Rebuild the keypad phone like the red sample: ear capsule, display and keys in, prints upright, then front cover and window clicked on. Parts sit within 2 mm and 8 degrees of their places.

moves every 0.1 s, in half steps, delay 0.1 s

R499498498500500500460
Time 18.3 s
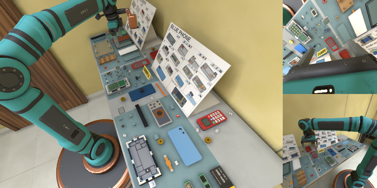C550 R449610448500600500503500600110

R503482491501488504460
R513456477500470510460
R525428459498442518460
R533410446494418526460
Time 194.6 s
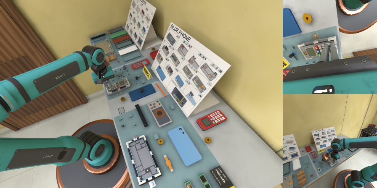C550 R428651391500600500407500463008

hold
hold
R500498500
R501496502
hold
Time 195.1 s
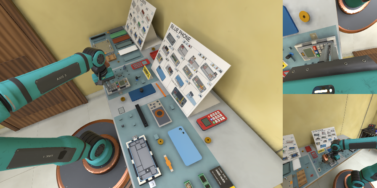C550 R428652391500600501407500463008

hold
R498500501
R497502499
hold
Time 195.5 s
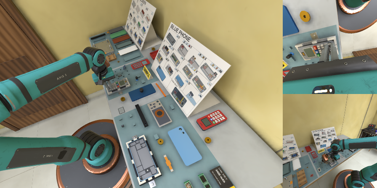C550 R428652392500600501407500463008

hold
R500500500
hold
hold
hold
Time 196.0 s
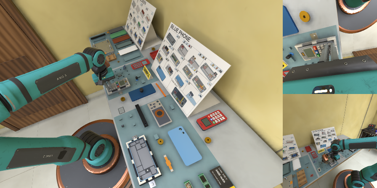C550 R428652391500600501407500463008

hold
R498500501500500500506
R498498501
hold
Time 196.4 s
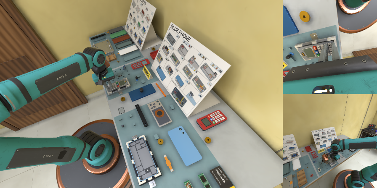C550 R428652392500600501407500463014

hold
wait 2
R500490500
R498482501
R496476508
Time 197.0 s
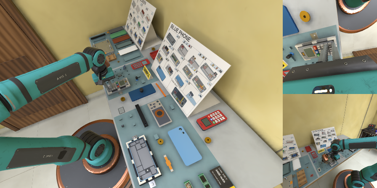C550 R428652392500600501407500463014

R493474515
R492478520
R490482521
hold
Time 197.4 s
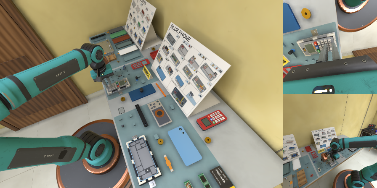C550 R427648394500600501407500463014

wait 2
R498498501
hold
R501496504499502498510
R511482517499512498500
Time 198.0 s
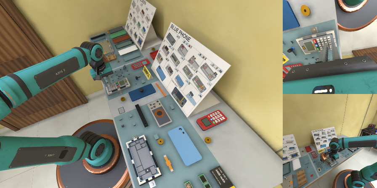C550 R427647395500600501407500463015

R526468538500526500527
R550466570500550500500
R571476597500572500521
R585488614500590500500
